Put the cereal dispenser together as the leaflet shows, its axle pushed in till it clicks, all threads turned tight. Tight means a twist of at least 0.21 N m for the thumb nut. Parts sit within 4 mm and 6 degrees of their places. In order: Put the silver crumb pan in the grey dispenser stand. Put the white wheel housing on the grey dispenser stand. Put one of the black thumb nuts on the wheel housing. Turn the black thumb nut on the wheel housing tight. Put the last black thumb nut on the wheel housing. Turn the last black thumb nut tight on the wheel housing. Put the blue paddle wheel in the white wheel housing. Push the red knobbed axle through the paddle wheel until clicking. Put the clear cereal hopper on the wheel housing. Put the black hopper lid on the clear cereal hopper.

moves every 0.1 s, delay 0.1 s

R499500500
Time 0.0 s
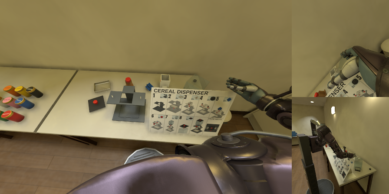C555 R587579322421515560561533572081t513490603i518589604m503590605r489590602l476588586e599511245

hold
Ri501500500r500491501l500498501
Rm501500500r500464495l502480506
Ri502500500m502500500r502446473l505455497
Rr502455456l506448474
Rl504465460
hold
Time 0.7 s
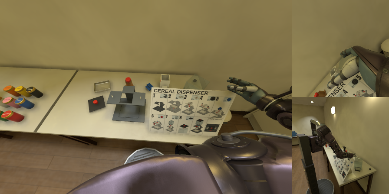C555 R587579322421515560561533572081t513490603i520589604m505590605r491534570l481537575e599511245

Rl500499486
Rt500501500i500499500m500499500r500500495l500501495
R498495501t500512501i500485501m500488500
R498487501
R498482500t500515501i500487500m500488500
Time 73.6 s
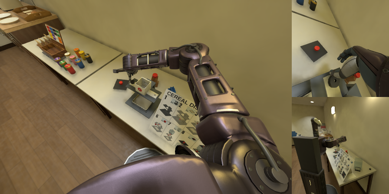C555 R473616369500600500491500600033t521519604i520564605m506564605r492534556l482532550e538552324

R512500488t489497500
R506501485t490492501
R500501483t492489501
R494501484t496487501
R490500487t501488501
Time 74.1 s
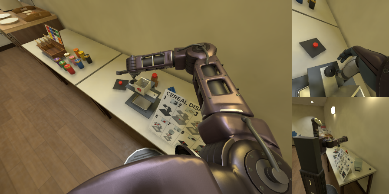C555 R476616364500600500491500600032t506520603i520564605m506564605r492534556l482532550e541552324

R487500493t504491501
R487500499t505495501
R489500504t505499501
R491499508t505502501
R495499511t505505500
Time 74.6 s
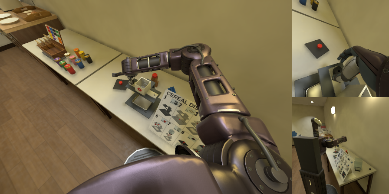C555 R470616363500600500491500600046t510506604i520564605m506564605r492534556l482532550e536553324

R500499513t503508500
R504500513t501510500
R509500511t498512500
R513500506t495512499
R515500500t493511499
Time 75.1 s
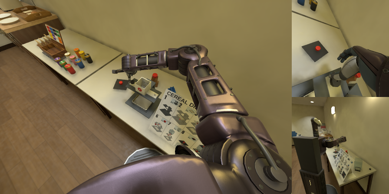C555 R471616368499600500491500600041t522511605i520564605m506564605r492534556l482532550e537554324

R515500495
R512499489t489500500
R506500485t489495500
R500501483t491491501
R495501485t495488501
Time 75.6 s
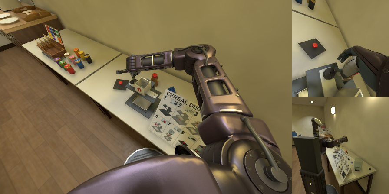C556 R476616365500600500491500600026t510526602i520564605m506564605r492534556l482532550e542553324

R490500487t499486502
R487500492t503487502
R486500497t506490502
R486499500t508495501
R487499499t508500501
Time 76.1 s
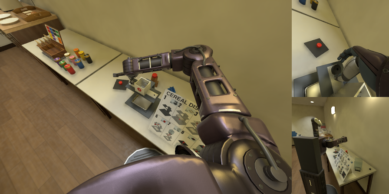C555 R471616362500600500491500600044t507508604i520564605m506564605r492534556l482532550e537554324

R495500495t507503500
R510500489t502505500
R516499489t500505500
R510499493t499504500
R502500497
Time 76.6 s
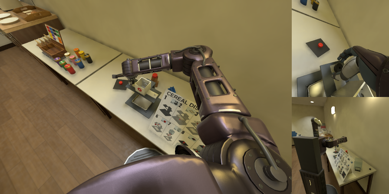C555 R473616359500600500491500600039t513512605i520564605m506564605r492534556l482532550e541554324

hold
hold
R499499499500492500500
R499500499500483500500
R500500499500472500500
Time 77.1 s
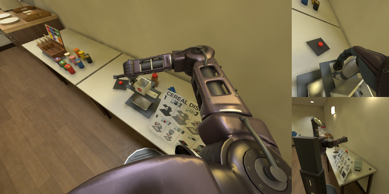C555 R473616359500600500484500599038t513514605i520564605m506564605r492534556l482532550e543554324

R499501499500465500500
R499501499500461500500
R499501499500462500500
R499500500500469500500
R499500500500478500500
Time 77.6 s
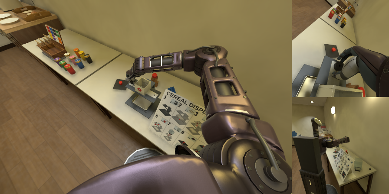C555 R473617359500600499429501571038t513514605i520564605m506564605r492534556l482532550e551553322

R499500499500488500500
hold
hold
hold
R500500499501501500500t500512500i500488500m500488500
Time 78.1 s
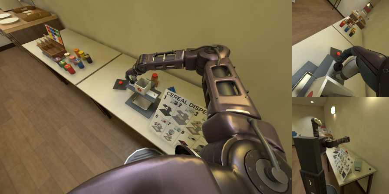C555 R473617359500600499420500559038t513514605i520564605m506564605r492534556l482532550e551553322

Rt500506499i500497500m500498500
R500499499501501500500t501518496i499491498m499492498r500500498l500501499
Rt500500499i500495500m500495500r499500500l500501500
R499499499500503500500t501514496i499491498m500492498r500500499l500500499
R498499499500510500500t502527490i498486496m500488496r500500498l500500498
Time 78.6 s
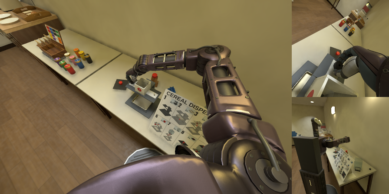C555 R473617359500600501421500561024t513520604i520556605m505556605r491534555l482533549e551553322

R499500499500516499500t504538482i497482493m499484492
R499499499500518500500t504537483m499485493r500500498
R499499499500518500500t504530488i498487496m499488495r500500498l501501498
R500499500501518500500t503526490i499488496m499489495r500500498
R500499500501518500500r500500498l501501498
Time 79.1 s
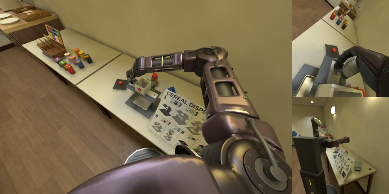C555 R473617359500600500440500580020t512522604i519554605m505555605r492534552l482534547e550555323

R499499500500518500500t504525491i499489497m500489496r500500498l500500498
R499499500500518500500t504527489i498488496m500489495r500500498e490498502
R499499500500518500500t505528489m500488495r500500498l500500498
R499499499500518499500t505530487i497486495m500487494r500501498
R499499499500518499500
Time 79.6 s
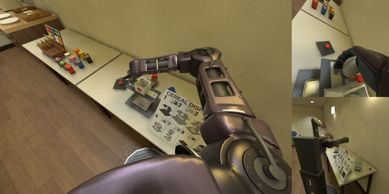C555 R473617359500600500469500595020t512522604i521554605m505555605r492534549l482534544e545555324

R499499499500518500500t505530488l500501499e485500502
R499499499500518500500t505529488r500501499e484495502
R499499499500518500500e483490502
R499499499500518499500
R500499499500518499500
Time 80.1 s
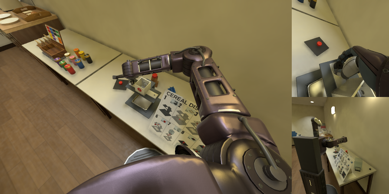C555 R473617359500600500501500600020t511522604i520554605m506556605r492535548l482535543e537553324

R500499499500518500500t506528489i498487496m499487495r499501499
R500499499500518500500
R500499499500518500500
R499499499500514499500e478477498
R499499499500507500500t507526490i498488495m500488495
